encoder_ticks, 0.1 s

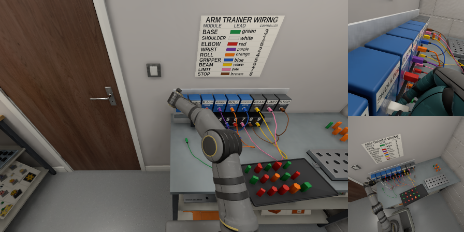R joints -2 48 27 58 109 -75 -35, 672 31 181, 59 -4 -80, -8 -100 0, 2, tips 13 30 104, 14 50 106, 6 38 53. Torso joints 534. Base. Camera 25 158 667, 77 -1 -63, -1 -100 0
2022,2591,2350,2710,3288,1190,1646,2,13,30,104,14,50,106,6,38,53,534,0,0,2048

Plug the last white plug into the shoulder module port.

2022,2593,2350,2706,3288,1190,1644,3,13,28,104,13,51,106,6,38,53,534,0,0,2048
